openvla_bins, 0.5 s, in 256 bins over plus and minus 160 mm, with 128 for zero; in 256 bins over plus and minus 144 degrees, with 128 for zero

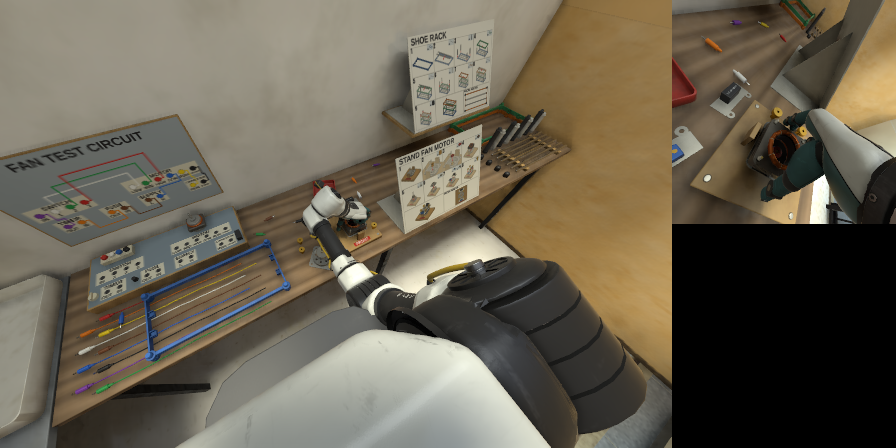R 61 -6 853, 1 58 81, 87 -40 28, 96, tips 15 -12 123, 24 106 124, 6 106 125, -10 40 64, -22 40 56. Base. Head -29 55. Camera 1553, 0 -57 -82

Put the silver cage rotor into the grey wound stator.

128 112 105 128 128 128 255 128 128 128 128 128 128 128 128 128 128 128 129 128 128 130 128 128 128 128 128
